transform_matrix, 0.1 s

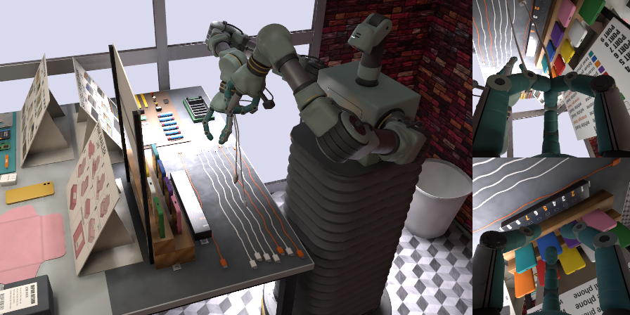R 426 -201 253, 31 16 -94, 83 44 35, 29, tips 0 -23 146, 19 11 146, -19 11 146. L 481 -29 457, 28 -33 -90, 79 61 3, 0, tips 0 7 134, 7 -4 133, -6 -4 133. Base. Camera 1031 943 1116, -41 -70 -59, -87 49 3
right matrix: -0.468 0.828 0.310 0.426 0.884 0.439 0.161 -0.201 -0.003 0.349 -0.937 0.253; gripper: 0.029; thumb: 0.000 -0.023 0.146; index: 0.019 0.011 0.146; middle: -0.019 0.011 0.146
left matrix: -0.539 0.793 0.285 0.481 0.723 0.609 -0.327 -0.029 -0.432 0.030 -0.901 0.457; gripper: 0.000; thumb: 0.000 0.007 0.134; index: 0.007 -0.004 0.133; middle: -0.006 -0.004 0.133
base: 0.000 0.000 0.000

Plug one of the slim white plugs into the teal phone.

right matrix: -0.332 0.879 0.342 0.422 0.943 0.308 0.124 -0.167 0.004 0.363 -0.932 0.214; gripper: 0.030; index: 0.020 0.011 0.146; middle: -0.020 0.011 0.146
left matrix: -0.518 0.801 0.301 0.491 0.719 0.598 -0.354 -0.030 -0.463 0.034 -0.886 0.498; thumb: 0.000 -0.004 0.126; index: -0.006 0.003 0.123; middle: 0.006 0.004 0.123
